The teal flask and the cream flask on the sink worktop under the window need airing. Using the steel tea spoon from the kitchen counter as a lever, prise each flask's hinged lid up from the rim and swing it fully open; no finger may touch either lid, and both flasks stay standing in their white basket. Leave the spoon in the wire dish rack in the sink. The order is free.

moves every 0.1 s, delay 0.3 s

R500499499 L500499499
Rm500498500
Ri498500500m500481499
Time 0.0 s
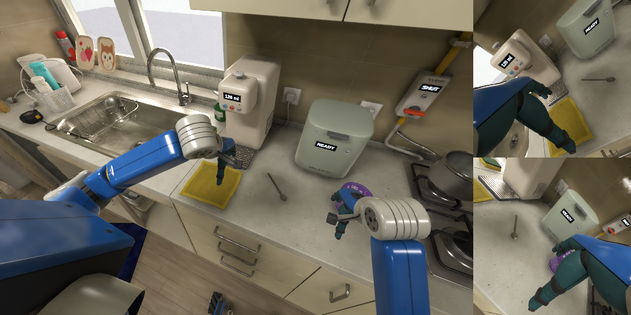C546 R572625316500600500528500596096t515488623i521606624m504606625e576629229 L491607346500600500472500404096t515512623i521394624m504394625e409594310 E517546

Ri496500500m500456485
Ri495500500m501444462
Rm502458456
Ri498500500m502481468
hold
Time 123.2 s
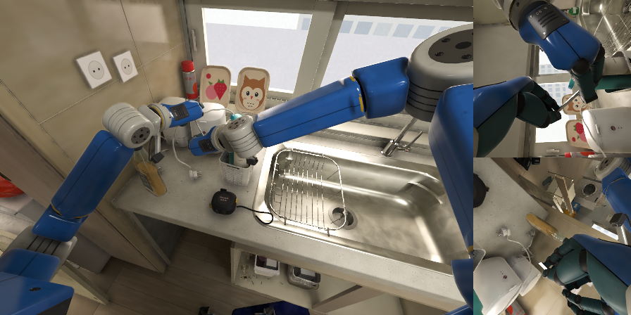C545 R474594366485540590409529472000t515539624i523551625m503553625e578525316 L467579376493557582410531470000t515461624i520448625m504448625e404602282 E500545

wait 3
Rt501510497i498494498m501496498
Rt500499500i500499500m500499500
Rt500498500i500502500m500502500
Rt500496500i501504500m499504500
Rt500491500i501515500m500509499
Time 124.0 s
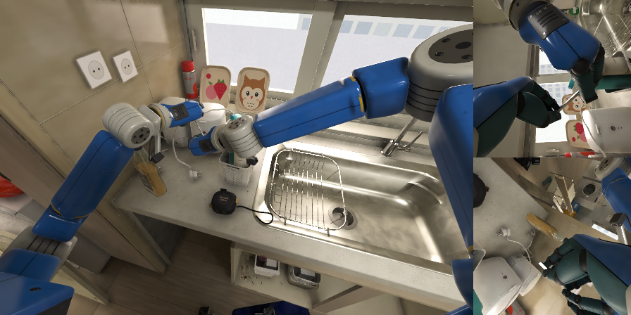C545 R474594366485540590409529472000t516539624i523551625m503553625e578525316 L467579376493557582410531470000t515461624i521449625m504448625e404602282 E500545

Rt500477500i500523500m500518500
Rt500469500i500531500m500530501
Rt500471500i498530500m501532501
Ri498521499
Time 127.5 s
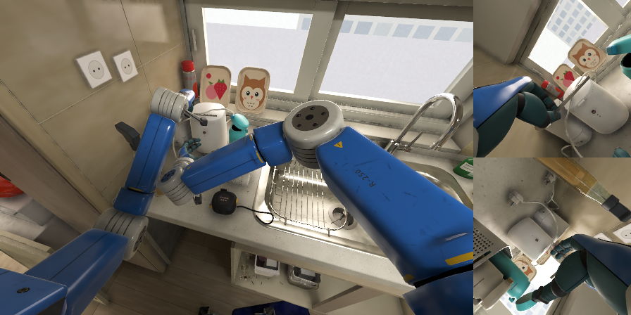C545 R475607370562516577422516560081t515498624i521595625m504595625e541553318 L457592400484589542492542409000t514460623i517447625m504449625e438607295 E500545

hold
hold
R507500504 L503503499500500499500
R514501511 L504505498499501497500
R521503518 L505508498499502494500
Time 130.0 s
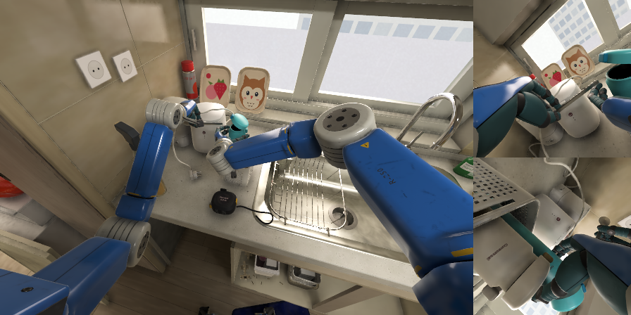C545 R500614400563516576422515561081t515498624i521595625m504595625e557555320 L462603400513593535501535406000t514461624i526451624m502447626e440610292 E500545

Rt500505500i500495500m500495500 Lt504476490i496514494
Rt500505500i500495500m500495500
Rt500505500i500495500m500495500
Rt500505500i500495500m500495500
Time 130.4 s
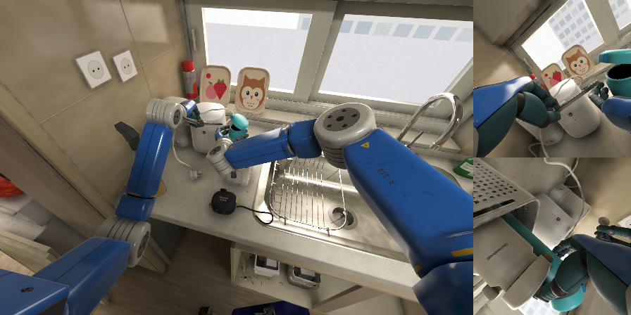C545 R500613400563516576422515561072t515503624i521590625m504591625e557555320 L462603400513593535501535406000t514461624i523449625m506447626e440610292 E500545

Rt500499500i500499500m500495500
Rm500495500
Rm500495500
Rt500509500i500495500m500499500
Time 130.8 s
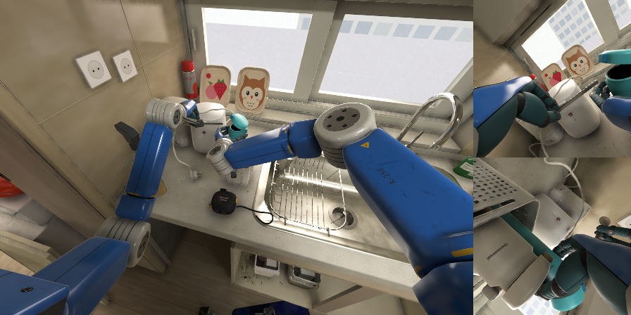C545 R500613400563516576422515561063t516507624i521585625m504585625e557555320 L462603400513593535501535406000t514460624i521449625m506447626e440610292 E500545

Rt501523498i499487499m500496499
Rt501534495i499480498m500492498 Lt505476490i499515493
Rt502534494i499478497m500489498
Rt502535493i499476496m500487497
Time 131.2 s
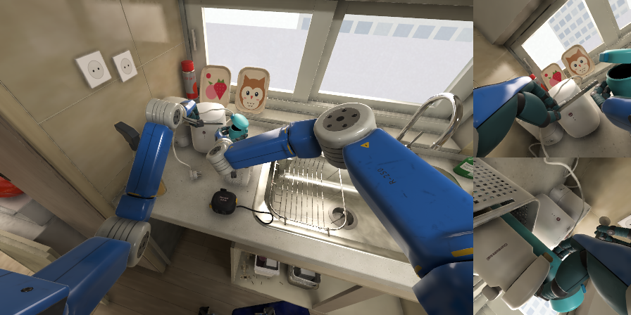C545 R500613400563516576422515561061t516507624i521584625m504582625e557555320 L462603400513593535501535406000t514460624i521449625m506447626e440610292 E500545

hold
hold
hold
Lt505475488m499512493
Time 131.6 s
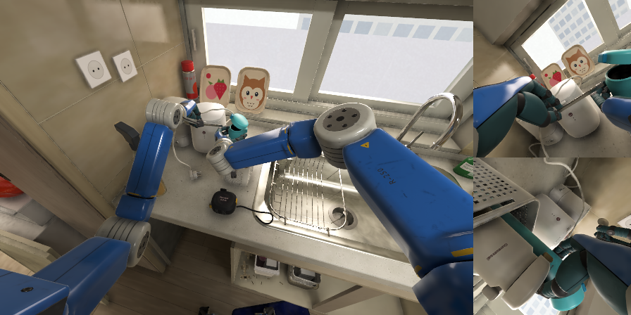C545 R500613400563516576422515561058t516509624i521584625m504582625e557555320 L462603400513593535501535406000t515461624i527451625m506447626e440610292 E500545

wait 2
L503501499500499498500t505476490m499511494
L503503499500498497500
L504505498499497496500t505478491i493512494e494501497
L505505498499496495500i493511494e492501497
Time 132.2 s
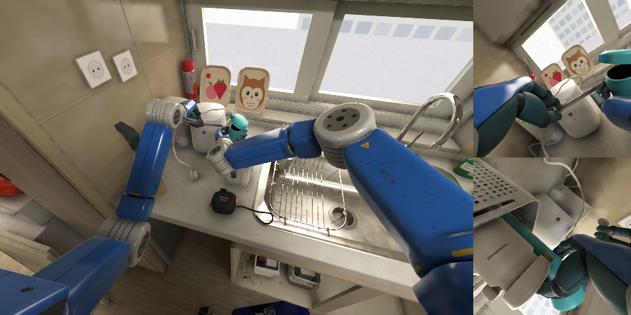C545 R500613400563516576422515561058t516509624i520584625m504582625e557555320 L462603400513593535501535406000t516461624i527451625m506447626e440610292 E500545

L505505498499495494500t505478491m498510494e491501497
L505505498499495494500e491502497
L505505498499496494500e491502497
L505506498499496494500e491501496
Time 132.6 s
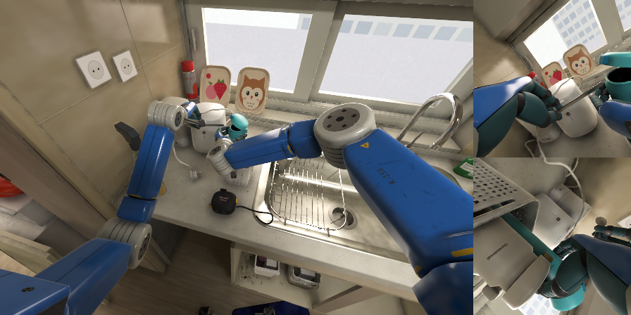C545 R500614400563516576422515561058t516509624i520584625m504582625e557555320 L463605400517592535507534406000t516462624i526451625m507447626e440611291 E500545

L504506499499496494500e490501496
Rt501534493i500476496 L504505499500496495500e490501497
L504503498500497497500
L503501498500499498500
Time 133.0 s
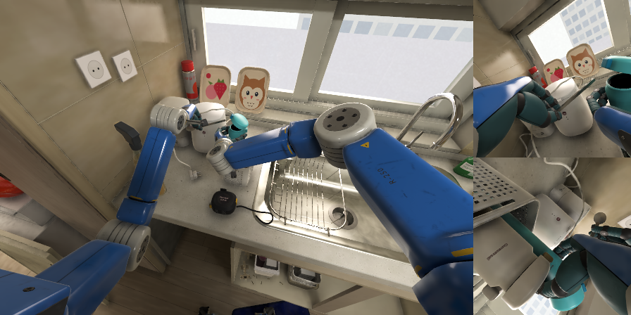C545 R500614400563516576422515561058t516509624i520584625m504582625e557555320 L465607400523591535516532407000t516461624i523449625m503449625e439612290 E500545

hold
hold
hold
L504503498501501497500t505479491i497513494m501508496
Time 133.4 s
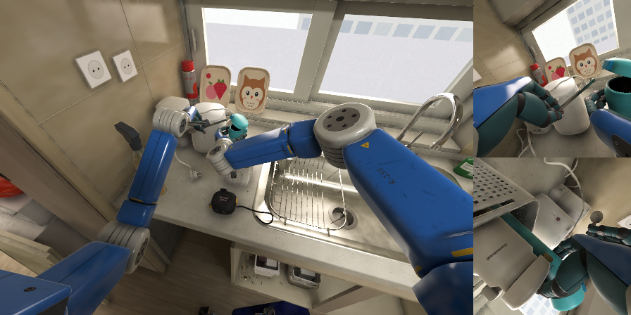C545 R500613400563516576422515561058t516509624i521584625m504582625e557555320 L466608400527590535522530407000t516461624i523449625m503449625e439612290 E500545

L507506498502503494500
L511508498502505491500
L513507497502506489500
L515501497501505492500e489500497
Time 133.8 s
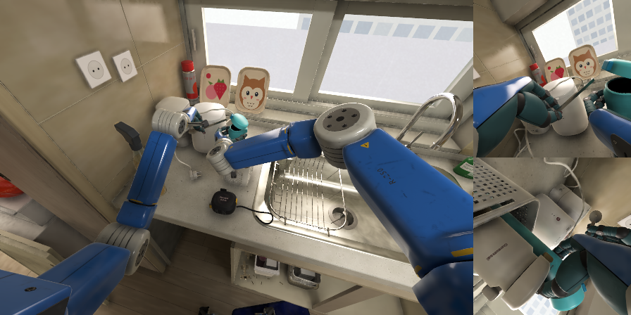C545 R500614400563516576422515561058t516509624i521584625m504582625e557555320 L467609400530588536522530407000t516461624i522448625m503449625e439613289 E500545

L516494498500503497500e489495504
L514487499499503503500
L512484500497503507500
L510484500497503509500t504480491m501507496
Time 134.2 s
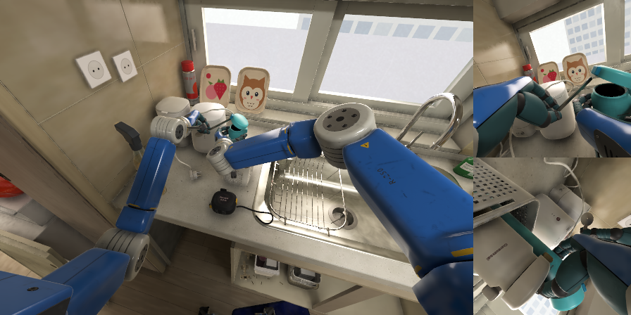C545 R500614400563516576422515561058t516509624i521584625m504582625e557555320 L472610399543583535519530406000t516461624i521448625m503449625e439615287 E500545

L509486500498503509500
L507490499498502507500
L505494499499501504500
hold
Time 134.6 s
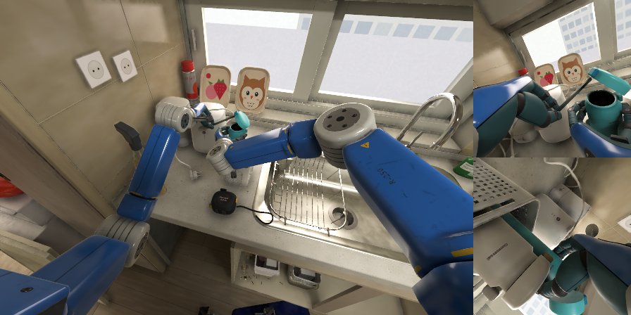C545 R500614400563516576422515561058t515509624i521584625m504582625e557555320 L476604400536588531512528405000t516461624i521448625m503450624e439610292 E500545

Rt500535493 L502499499500500501500
Lt503480492
hold
hold
